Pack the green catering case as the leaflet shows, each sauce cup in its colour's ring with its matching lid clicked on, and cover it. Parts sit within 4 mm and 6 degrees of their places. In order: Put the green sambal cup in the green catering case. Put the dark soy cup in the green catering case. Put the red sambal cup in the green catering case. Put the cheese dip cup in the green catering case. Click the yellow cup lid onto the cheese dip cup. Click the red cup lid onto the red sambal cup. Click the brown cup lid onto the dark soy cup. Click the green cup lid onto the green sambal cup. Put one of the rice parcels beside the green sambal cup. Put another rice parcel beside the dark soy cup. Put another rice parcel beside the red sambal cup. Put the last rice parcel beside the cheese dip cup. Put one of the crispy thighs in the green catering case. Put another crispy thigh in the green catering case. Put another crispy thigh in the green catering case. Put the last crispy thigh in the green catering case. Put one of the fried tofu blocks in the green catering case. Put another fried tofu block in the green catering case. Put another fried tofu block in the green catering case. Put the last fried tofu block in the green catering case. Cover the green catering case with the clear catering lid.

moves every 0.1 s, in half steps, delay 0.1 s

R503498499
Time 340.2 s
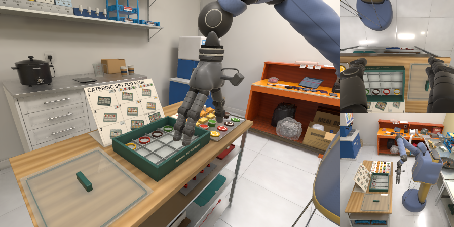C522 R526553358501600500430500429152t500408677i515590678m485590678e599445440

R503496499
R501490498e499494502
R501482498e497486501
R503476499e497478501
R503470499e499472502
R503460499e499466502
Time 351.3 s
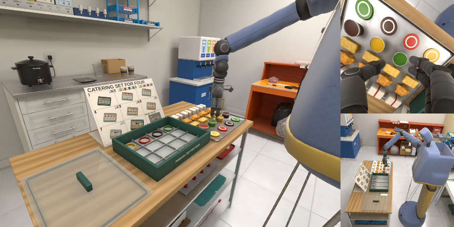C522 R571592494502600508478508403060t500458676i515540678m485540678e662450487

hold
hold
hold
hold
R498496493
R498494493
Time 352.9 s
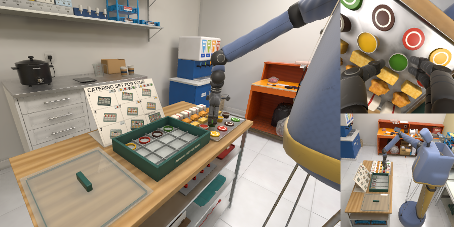C522 R568606494502600508479509403060t500458676i515540678m485540678e657459489

hold
hold
R499498497t500504500i500496500m500496500
Rt500505500i500495500m500495500
hold
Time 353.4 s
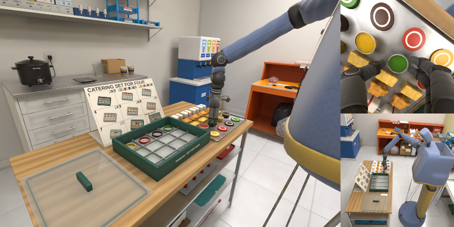C522 R568607493502600509479509403055t500461676i515538678m485538678e657460489

Rt500505500i500495500m500495500
Rt500505500i500495500m500495500
Rt500505500
Rt500501500i500499500m500499500
Rt500503499i500498499m500498499
Rt500507498i500495499m500496499
Rt500508498i500494499m500494499
hold
Rt500508498i500494499
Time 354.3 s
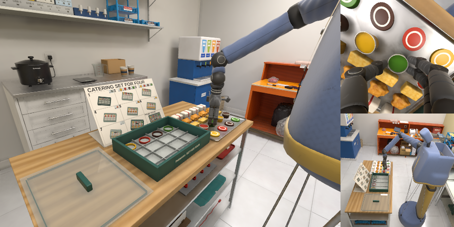C522 R568607493502600509479509403046t500465676i515534678m485533678e657460488

Rm500494499
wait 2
R501492498
R501486498
R499472496
R499454496
R495432494500498500500
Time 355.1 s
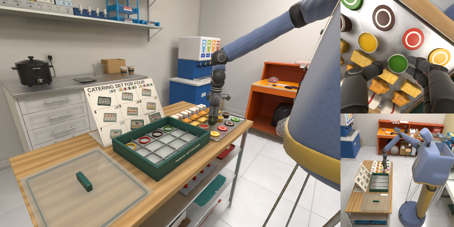C522 R568601494501600509479509403046t500465676i515534678m485533678e659458488

R484420491500494500500
R453428481499492497500
R423448472499490497500e428476516
R403472468501488498500e404480519
R397488466500488500500
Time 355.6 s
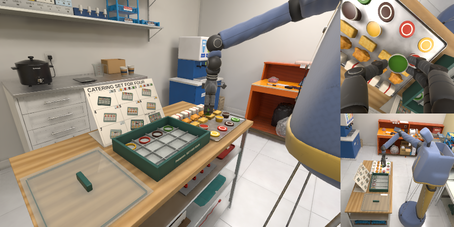C522 R556586489501600509486509401045t500465676i515534678m485533678e654452489

R398496464500488500500
R400496463500488500500
R403496462500490500500e396504504
R402496464500490500500e398502500
R398494464500488500500e401506497
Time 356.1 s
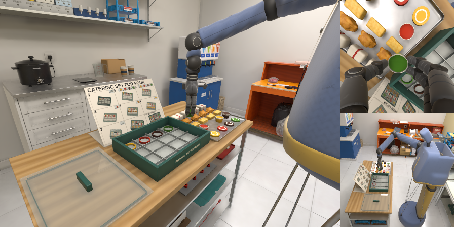C522 R528586480501600509497509400045t500465676i515534678m485533678e625452492

R400496465501488503500e404506491
R408500467501490503500e413508490
R423502472500492500500e424512489
R446510479500494500500e446512492
R471522487
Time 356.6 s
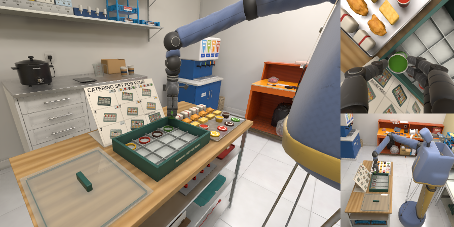C522 R503587472500600508506508401045t500465676i515534678m485533678e598452490

R490512493
hold
hold
hold
R499498497
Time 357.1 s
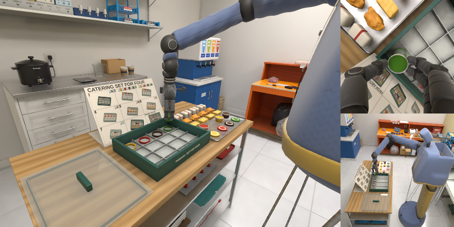C522 R500590471500600508507508401045t500465676i515534678m485533678e594454489

hold
hold
hold
R501516498
R501538498
R501552496
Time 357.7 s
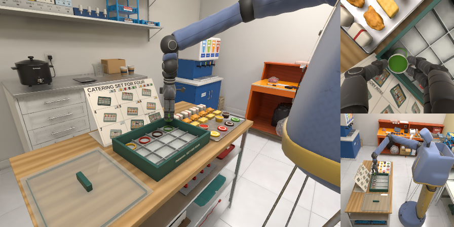C522 R500593471500600508507508401045t500465676i515534678m485533678e593458489

R499554497
R501544498
R501528496t500506499i500495499m500496499e499520497
R501510496t500502500i500498500m500499500e496504499
R499500496t500499500i500501500m500501500e500502500
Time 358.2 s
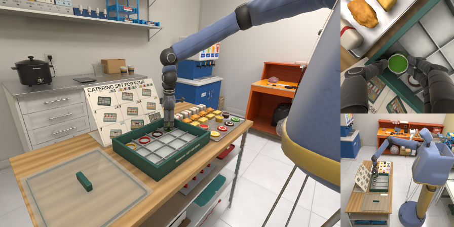C522 R500605471500600508507508401046t500465676i515534678m485533678e591463488

R499498496t500498500i500502500m500502500e500504500
Rt500497500i500503500m500503500e500502500
hold
hold
R501494498
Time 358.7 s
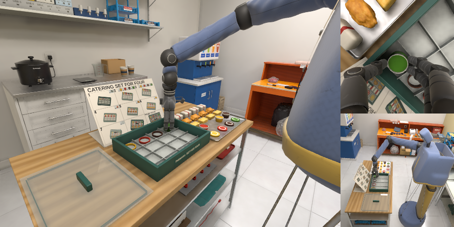C522 R500605471500600509507509401051t500463676i515537678m485536678e591464488

R501486498
R499470497t500498500
R503452499t500496500i500504500m500504500
R513436504500502500500
R529430513500504500500
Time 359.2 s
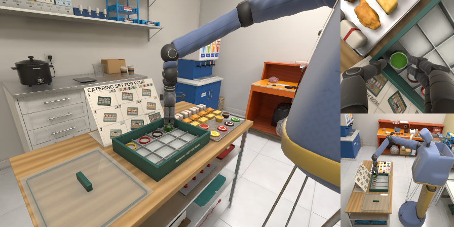C522 R501596472499600509506509401057t500459676i515539678m485539678e595458489

R558450530498506499500
R583478544496506499500e588482514
R593494552496508499500e591490511
R592500554498508499500e594498508
R593502552498508499500e594502506
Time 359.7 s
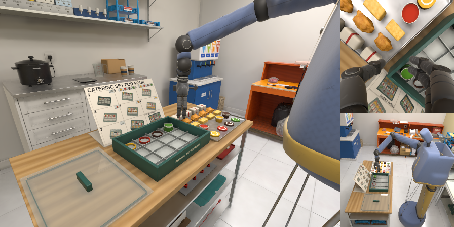C522 R523589484500600507500507400059t500458676i515540678m485540678e619453492

R593500550498508499500e596502502
R593500552498508499500e593502497
R595500552498506499500e592502495
R593500552498506499500e588502492
R593500552498508499500e583504488
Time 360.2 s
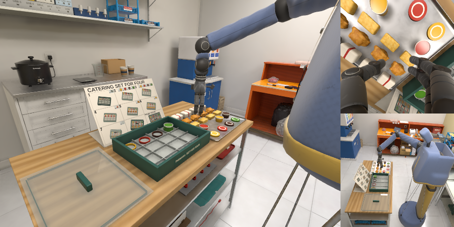C522 R547590498500600505494505400059t500458676i515540678m485540678e640453492

R595500552498508499500e584504486
R595500552498508499500e579506482
R593502552498508499500e572504484
R593502552498508499500e567504481
R593500552498508499500e563504480
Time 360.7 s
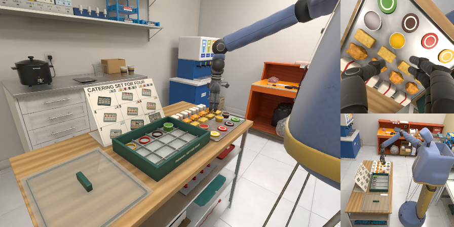C522 R575592515500600502486502401059t500458676i515540678m485540678e667453486

R593498552498508499500e559506478
R586498547500506500500e552502480
R576500540500506500500
R560498531
R542498521500504500500
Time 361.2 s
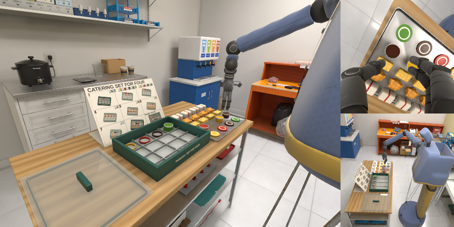C522 R598592528500600500480500402059t500458676i515540678m485540678e682454480

R520498510
R506498500
hold
hold
hold
R501514498
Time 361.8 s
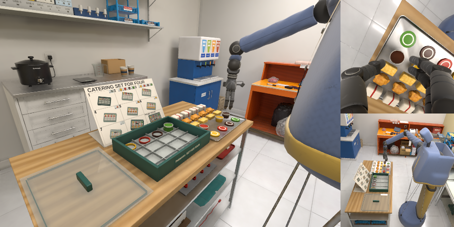C522 R600592529500600500479500402059t500458676i515540678m485540678e684454480

R500534500
R498548499
R500552500
R499542497
R501526496
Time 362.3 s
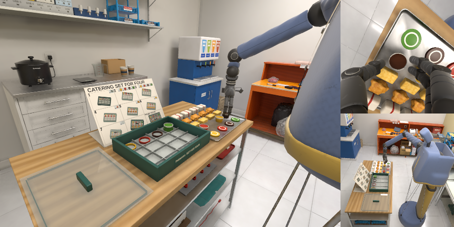C522 R600605530500600500479500402059t500458676i515540678m485540678e678458482

R501510496
hold
hold
Rt500504500i500496500m500496500
Rt500505500i500495500m500495500
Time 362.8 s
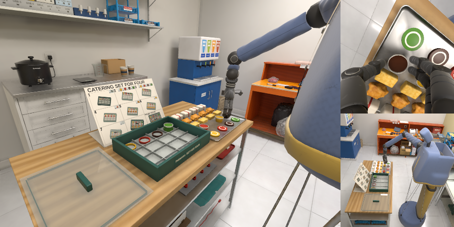C522 R600607530500600500479500402058t500459676i515540678m485540678e678459482

Ri500495500
R501496496t500505500i500495500m500495500
Rt500505500i500495500m500495500
Rt500505500i500495500m500495500
Rt500501500i500499500m500499500
Rt500504499i500497499m500497499
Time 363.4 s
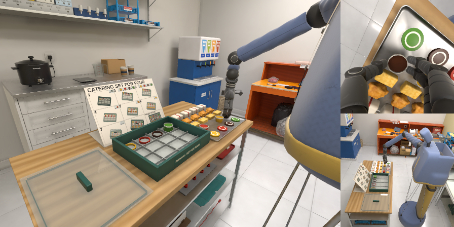C522 R600607530500600500479500402047t500464677i515534678m485534678e678459482

Rt500507498i500495499m500495499
Rt500508498
Rt500509498i500493499m500493499
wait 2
R501492498
R501488498e490492505
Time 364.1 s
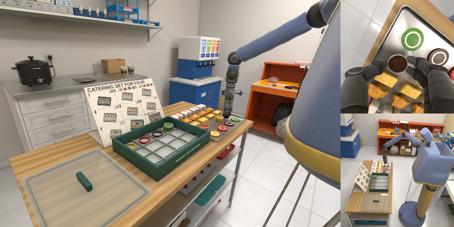C522 R600607530500600500479500402045t500465676i515533678m485533678e678459482

R499472497e497488501
R497454497
R498436493
R489424488
R462428474
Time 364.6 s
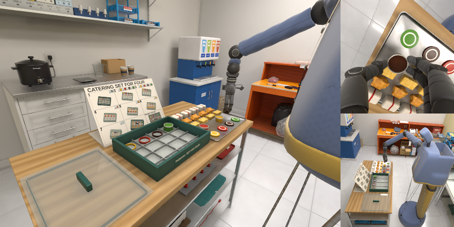C522 R599593529499600500479500402045t500465676i515533678m485533678e683454480

R438444456
R420466448499498497500e450488520
R415488442e440494525
R413496442e436496524
R414496440
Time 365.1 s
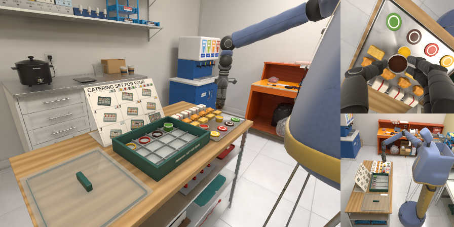C522 R581586517500600500479500402045t500465676i515533678m485533678e675452483

R416496441
R416496441
R414496440
R412496439e422500516
R416496441e422496516
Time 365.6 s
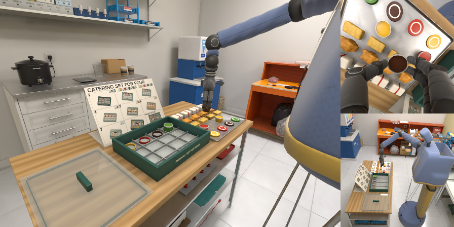C522 R554586499500600500479500402045t500465676i515533678m485533678e651452490

R415496442499498502500e424502510
R416498441e420508509
R416494441e418510508
R413494442
R416500441
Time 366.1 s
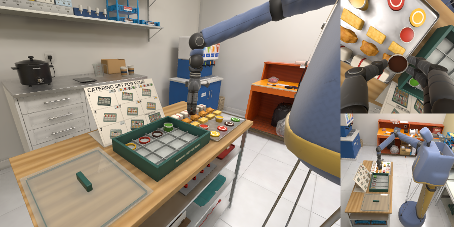C522 R530586483500600500480500402045t500465676i515533678m485533678e628453492

R413496442e410508499
R415494442e409502497
R415494442
R416496441500498500500
R416498441
